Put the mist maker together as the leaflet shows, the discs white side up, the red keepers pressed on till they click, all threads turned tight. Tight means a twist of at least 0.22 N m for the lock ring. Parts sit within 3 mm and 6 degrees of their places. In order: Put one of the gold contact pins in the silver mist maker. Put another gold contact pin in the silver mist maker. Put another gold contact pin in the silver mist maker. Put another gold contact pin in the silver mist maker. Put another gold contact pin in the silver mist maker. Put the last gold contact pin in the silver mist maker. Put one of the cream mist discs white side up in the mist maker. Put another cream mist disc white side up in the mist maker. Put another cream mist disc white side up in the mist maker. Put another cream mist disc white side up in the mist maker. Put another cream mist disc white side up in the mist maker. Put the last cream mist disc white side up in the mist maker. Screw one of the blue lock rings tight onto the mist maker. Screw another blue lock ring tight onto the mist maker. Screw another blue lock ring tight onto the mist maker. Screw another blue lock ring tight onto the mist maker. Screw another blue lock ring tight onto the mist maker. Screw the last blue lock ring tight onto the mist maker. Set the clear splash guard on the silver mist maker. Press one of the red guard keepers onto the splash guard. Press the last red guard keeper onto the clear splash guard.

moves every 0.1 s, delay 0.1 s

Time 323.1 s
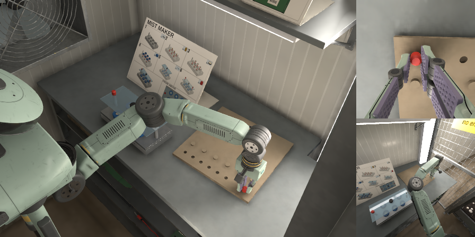C546 R562759423500600500421500562016e482706463

hold
hold
R500491500
R499481501
R496468503
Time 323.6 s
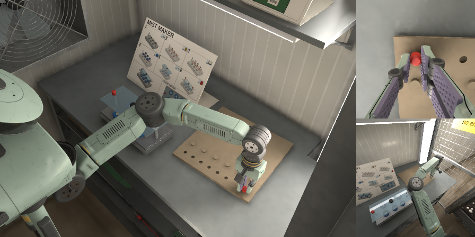C546 R562758423500600500421500562016e481706463

R491461507e491478500
R483456513
R476460517
R468464523
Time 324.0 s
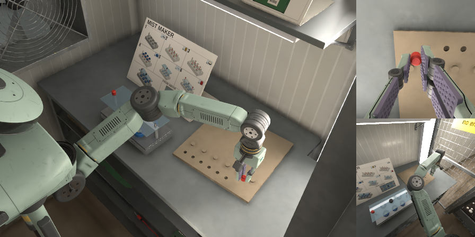C546 R558743425501600500421500562016e478698464

R461468529
R453471534
R449477537
R446482539
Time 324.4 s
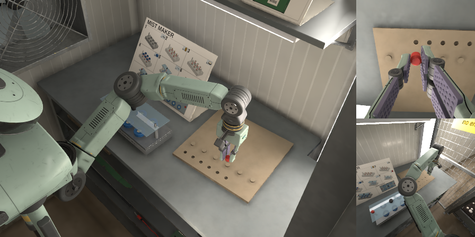C546 R543729436501600500421501562016e463690473

R445486540
R445490540
R444493541e442502522
R444496541e441505519
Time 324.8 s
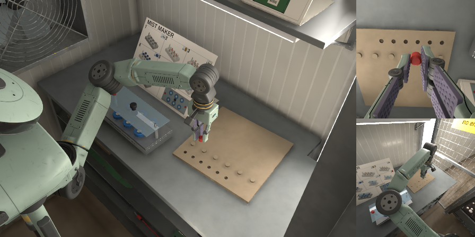C546 R521723452501600500421501562016e440689486

R444498541e442509516
R444501541e442513514
R446505539e445517511
R455513533e454519508
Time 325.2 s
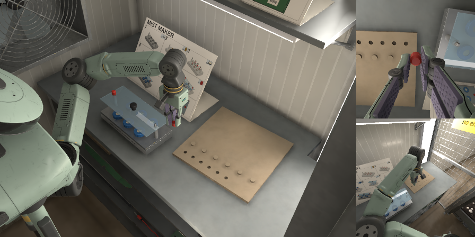C546 R498722468501600500421501562016e416692492

R465520526e463520506
R479524515e476516504
R491521506500501501500e486505500
R498513502e494498498
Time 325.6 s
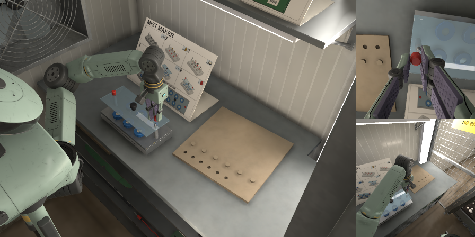C546 R483729479501600500421501562016e400700495

R500505501
hold
R500500500
hold
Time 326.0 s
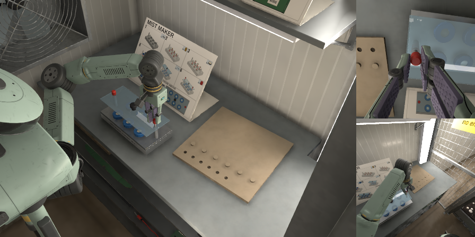C546 R482732479500600500422500562016e398699494

R500501499
R500503499
R500505499
R500506500
R500506500
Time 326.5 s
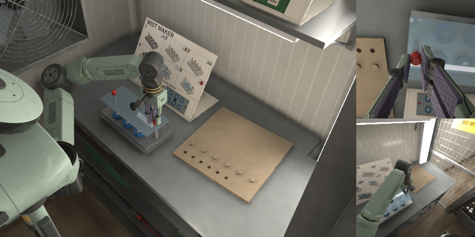C546 R482733479500600500422500562016e398700495

R500506500
R500506500
hold
R500502500
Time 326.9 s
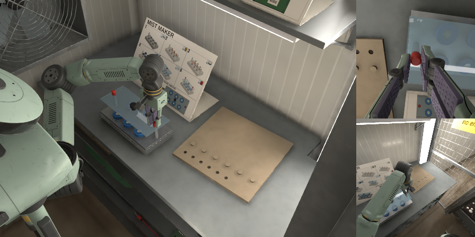C546 R482736479500600500422500562016e397701495

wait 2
R500503500
R500504500
R500506500
R500507500
R501509500
R501510500
R500512500
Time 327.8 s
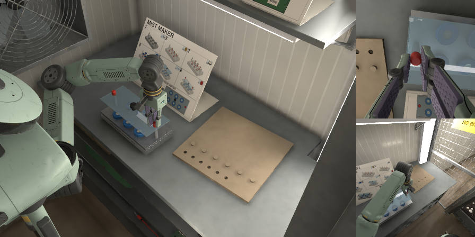C546 R482736479500600500422500562016e397701495

R500513501
hold
hold
R500507500
R500503500
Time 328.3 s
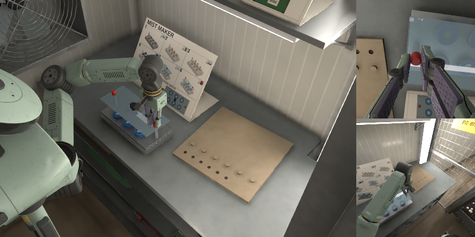C546 R482736479501600500422500562016e397702495

R500500500
R500498500
hold
hold
R500500500
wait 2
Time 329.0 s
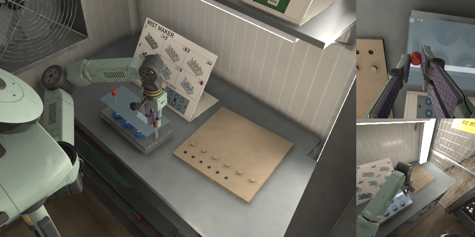C546 R482736479500600500422500562016e397702495

hold
R500500500500500500512
hold
hold
hold
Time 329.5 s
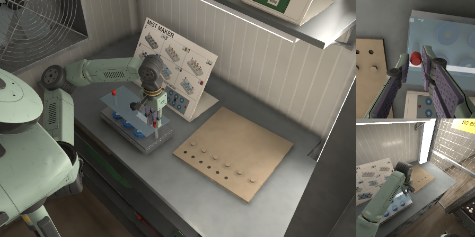C546 R482736479501600500422500562023e397702495

hold
hold
R500497500
R500490500
R499482499
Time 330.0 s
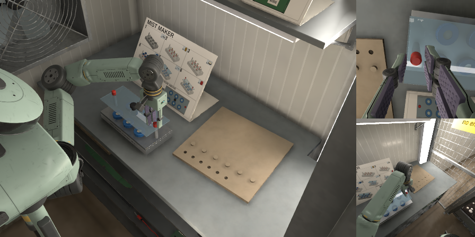C546 R482736479500600500422500562028e397701495

R498476498
R495472496
R492471492
R489473490
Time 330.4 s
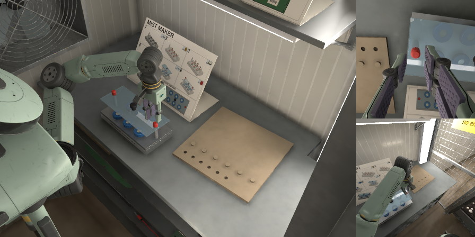C546 R481727478500600500422500562028e398697494

R487475487
R486478487
R488483489
R492489492
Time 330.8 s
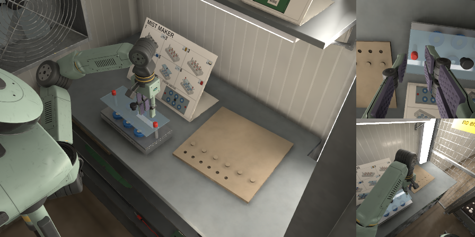C546 R476716473501600500422500562028e396693491

R496495496
hold
hold
hold
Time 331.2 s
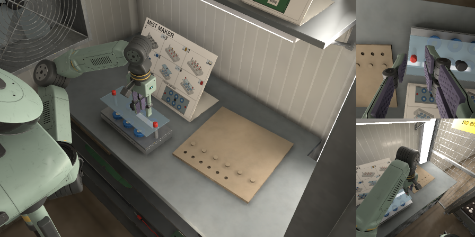C546 R474713471500600500422500562028e395691490

hold
hold
hold
hold
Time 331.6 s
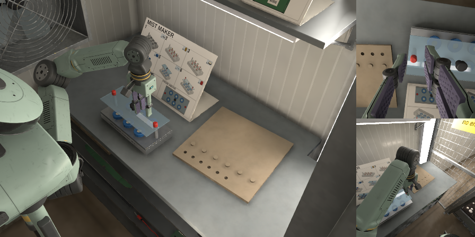C546 R474713471500600500422500562028e395691490

hold
hold
hold
hold
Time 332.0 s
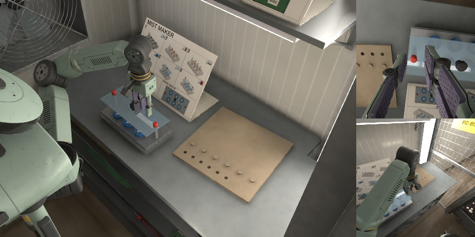C546 R474713471500600500422500562028e395691490

done
